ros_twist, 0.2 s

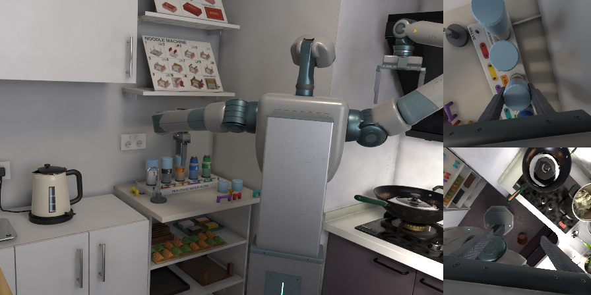R 176 -328 569, 0 0 -100, -13 -99 0, 128. L 615 634 133, 0 0 -100, 74 68 0, 59. Base. Camera -1409 -33 651, 96 21 -19, 23 -97 6

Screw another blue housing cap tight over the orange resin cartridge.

right_twist: {linear: {x: 0.000, y: 0.000, z: 0.000}, angular: {x: 0.00, y: 0.00, z: 0.00}}
right_gripper: {position: 0.128}
left_twist: {linear: {x: 0.000, y: 0.000, z: 0.000}, angular: {x: 0.00, y: 0.00, z: -2.16}}
left_gripper: {position: 0.056}
cmd_vel: {linear: {x: 0.000, y: 0.000}, angular: {z: 0.00}}
